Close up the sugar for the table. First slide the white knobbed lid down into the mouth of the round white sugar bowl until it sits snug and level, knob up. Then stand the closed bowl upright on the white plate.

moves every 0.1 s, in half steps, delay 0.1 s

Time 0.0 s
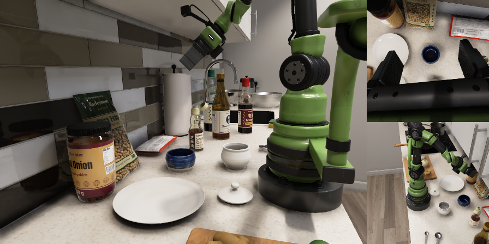C511 R501494427428569506501493600094

hold
R497508495500496500500
R495518487499490498500
R490532466500476496500
R485544444499460494500
R486552425501446493500
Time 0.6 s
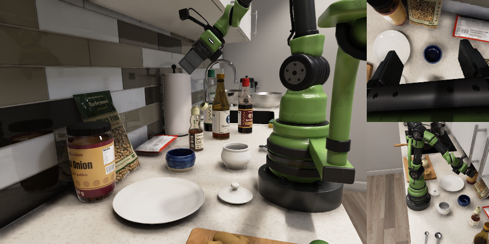C511 R499499422429570497490493599094

R488554413502436492500
R495552409502430492500
R504550408501428490500
R510546412503428489500
R517544417504428491500
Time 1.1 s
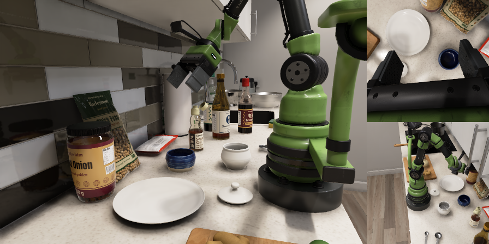C511 R498510403443575466443494582094

R523544423507428492500
R529542429505428493500
R532542434507428492500
R536540441508428493500
R540540448509428495500
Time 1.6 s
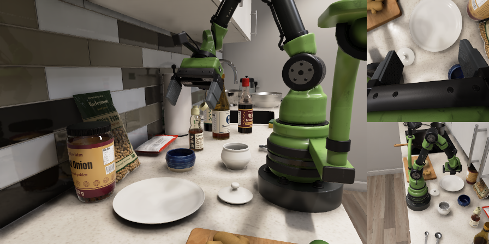C511 R504519388471580447409495542094

R543540453509430495500
R542540460509430495500
R543540467510430497500
R543540474511428499500
R541540479509428500500
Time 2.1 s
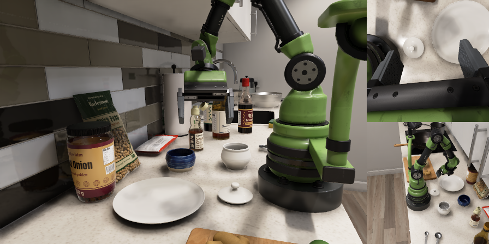C511 R514528379505585447401496484094

R540540485509428500500
R537540488510430501500
R537542493511430503500
R535542497509430504500
R532544500509430504500
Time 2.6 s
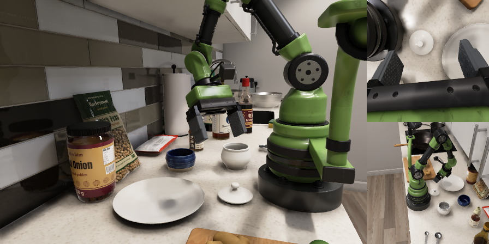C511 R521536377527588461419498441094

R529544502509430504500
R527546503508432507500
R525548504507434508500
R523546503506446506500
R518540504505460504500
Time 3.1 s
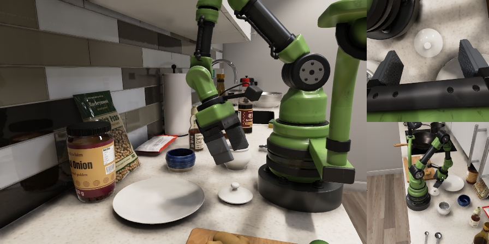C511 R527547378537591482457499410094

R513528502501476502500
hold
R503506501
hold
hold
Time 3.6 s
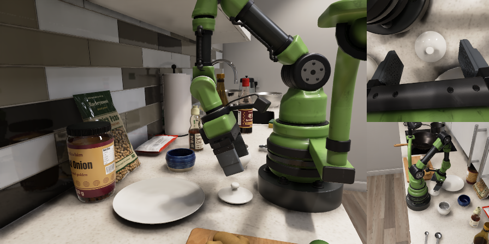C511 R528550378538592486467500406094

hold
R500510500501500502480
R500522500501500502460
R502540499502500499460
R502550499500500500467
R502554499
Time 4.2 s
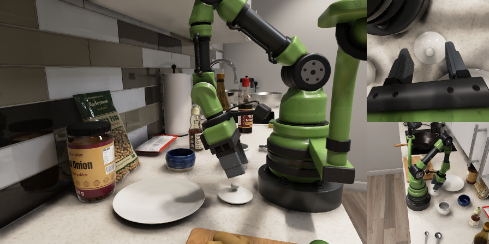C511 R529556378538592487467500406040

R500548500
R500538500
R500528500
R500516500
hold
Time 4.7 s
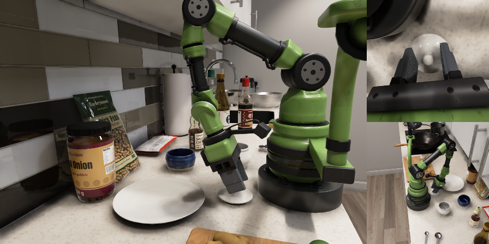C511 R529564378538592487467500406040

hold
R500500500500500500460
hold
hold
hold
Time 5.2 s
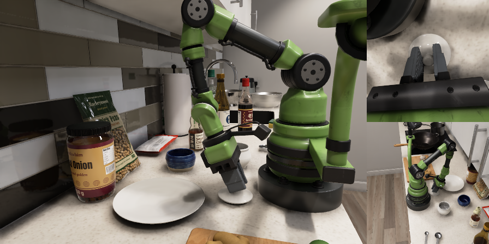C511 R529564378537592487467500406018

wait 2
R500488500
R499472503
R499448510500494500500
R497428523500488500500
R497412548500472500500
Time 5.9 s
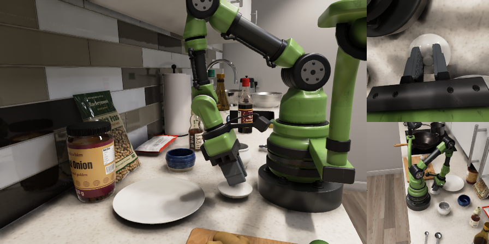C511 R528557379537592487470499405018

R498406574502458499500
R501418596502446499500
R507434606503438498500
R512454608503434498500
R519468607503430498500
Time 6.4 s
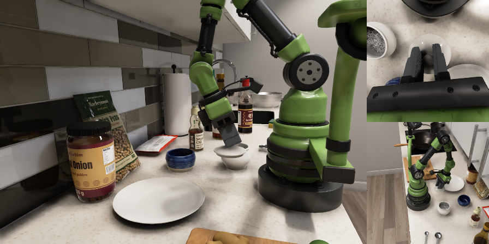C511 R529541398539592502506499400018

R526482603502430499500
R532492597502432499500
R537500590502434499500
R538506580502440499500
R533512559502452499500
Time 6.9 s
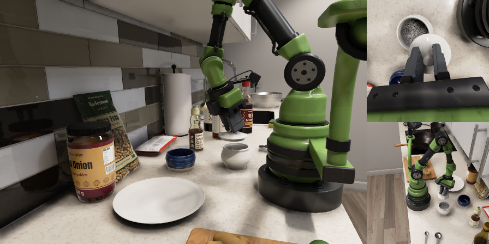C511 R537539419533592522555500417018

R525514541500464500500
R514516522
R508514509500490500500
hold
hold
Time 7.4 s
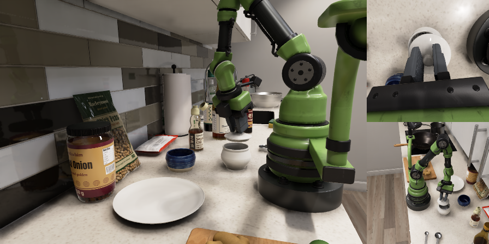C511 R539542423530592526565500424018

hold
hold
R498504505
R498510513
R495518516
R494522515
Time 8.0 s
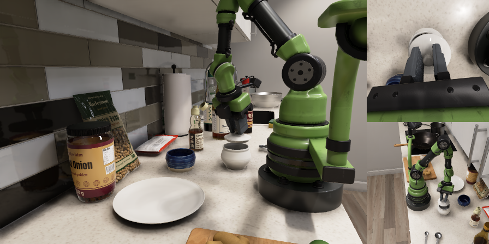C511 R539544425530592526565500424018

R496524509
R498522505
R499520503
R500518500
R500516500
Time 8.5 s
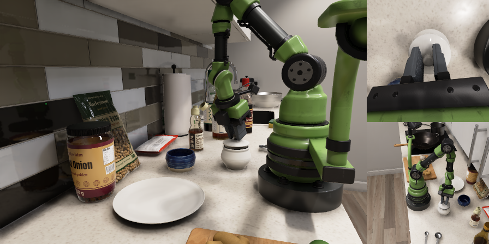C511 R538548426530592526565500424018

R500514500
R500510500
hold
hold
hold
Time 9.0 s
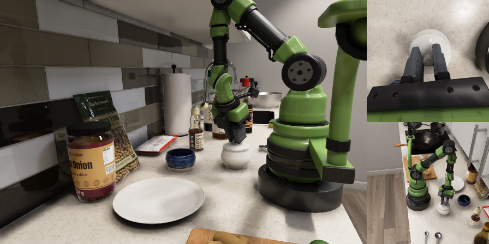C511 R538550426530592526565500424018

R500500500
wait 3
R500500500500500500540
R500500500500500500540
R500500500500500500540
R500500500500500500540
R500500500500500500534
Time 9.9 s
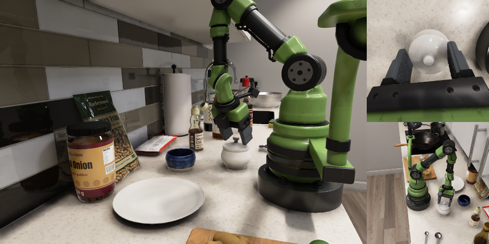C511 R538550426530592526565500424081

hold
hold
R499508498
R496520497
R494536494501500497500
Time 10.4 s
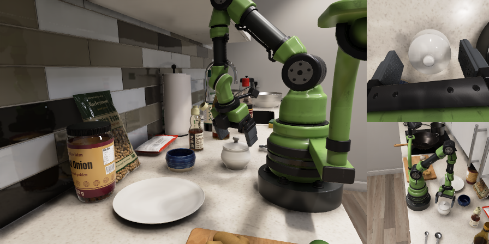C511 R538551426530592526565500424094

R492546493503500496500
R492550493504500495500
R495546496
R498538497
R499530498
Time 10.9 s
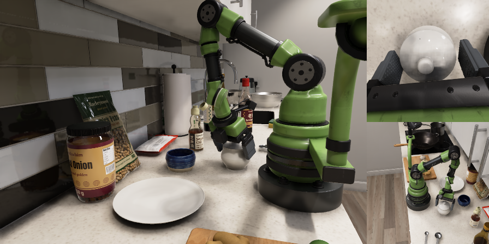C511 R537560425533590528565500424094

R499520498
hold
hold
R500500500500500500460
R500500500500500500460
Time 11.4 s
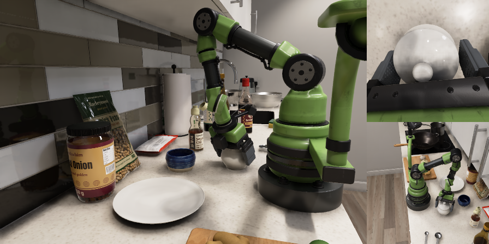C511 R537563425533590528565500424088

R500500500500500500460
R501500502500500500490
R501500502500500500490
R500500500500500500490
R500500500
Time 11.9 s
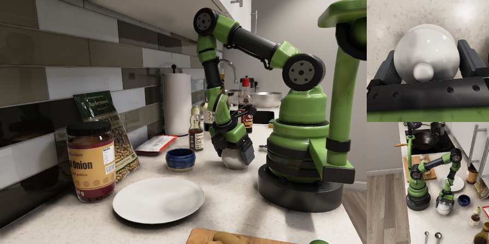C511 R537563425533590528565500424088

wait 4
R499490498500498500500
R495478496500496500500
R482460485500486500500
R468448472500474500500
R448444453500456500500
R433450439500442500500
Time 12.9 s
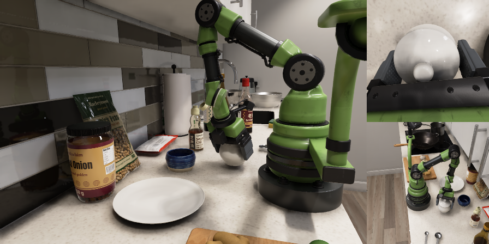C511 R533556422530590531572500431088

R422462427500432500500
R417472422500430500500
R416480421498428501500
R416484419498428501500
R415490417498426501500
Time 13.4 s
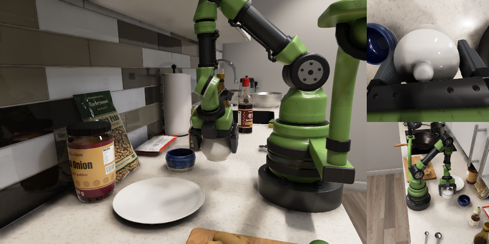C511 R517549406511590542596500473088

R413494418500426500500
R413496418500426500500
R415500417500428500500
R416502416498428501500
R417506418498430501500
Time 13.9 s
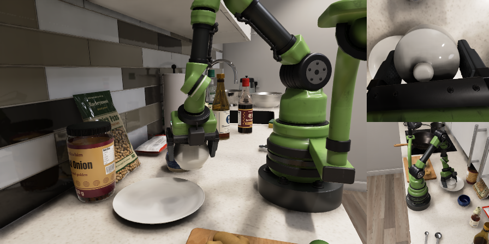C511 R499548389489590542597500526088

R427506427500438500500
R437508437500446500500
R453510453500460500500
R468512468498472501500
R481508483
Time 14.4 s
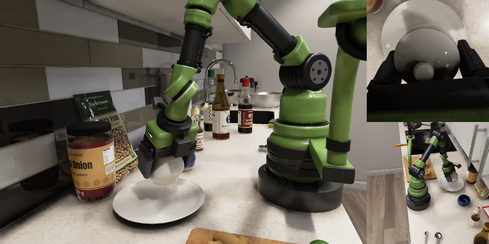C511 R486550376474590534579499562088

hold
hold
hold
R500508500
R500520500
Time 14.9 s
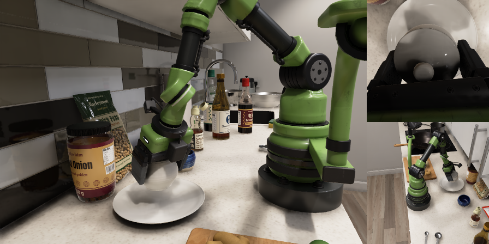C511 R484552374472591532576500565088

R500532500
R500538500
R500536500
R502532499
R502524499
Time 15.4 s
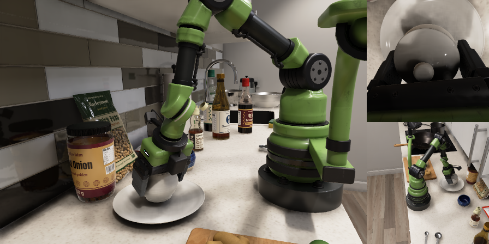C511 R484559374472591532576500565088

R502516499
R500508500
hold
hold
hold
R500502500500500500510
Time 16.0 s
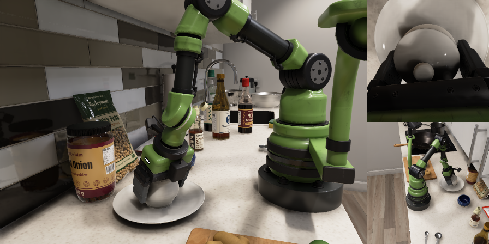C511 R484561374472591532576500565088

hold
hold
hold
R500494500
R500482500
R502460499
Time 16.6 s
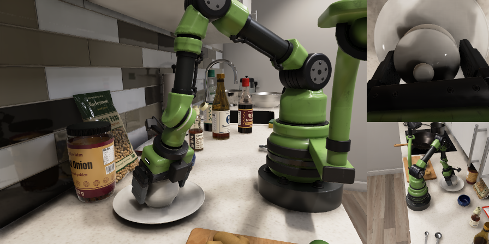C511 R484561374472591532576500565094

R503434496
R507410492
R513392486
R517388481
R521392477
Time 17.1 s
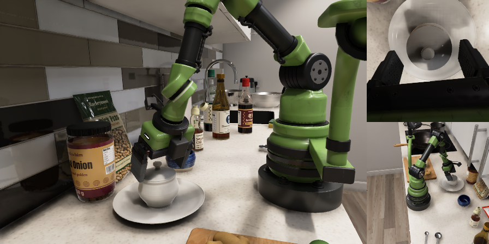C511 R485544373472590532576500565094

R520410478
R517434481
R509460488
R506480494
hold
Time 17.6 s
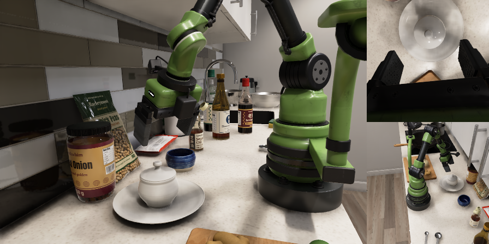C511 R489529369472591532576500565094

hold
hold
hold
hold
hold
